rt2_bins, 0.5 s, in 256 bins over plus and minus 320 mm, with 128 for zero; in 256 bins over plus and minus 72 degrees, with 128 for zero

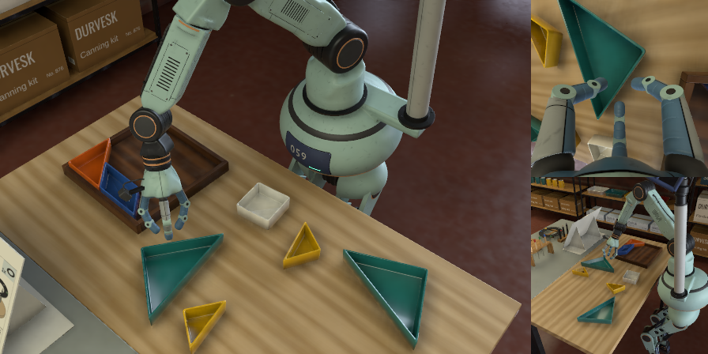R 497 -61 76, 23 30 -92, -55 -74 -38, 40, tips 0 -28 146, 24 14 147, -24 14 146. Base. Camera 1063 696 1130, -55 -46 -70, -64 77 1

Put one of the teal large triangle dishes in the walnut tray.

0 128 128 115 128 128 128 202 128 131 128 126 127 128 130 127 128 128 128 128
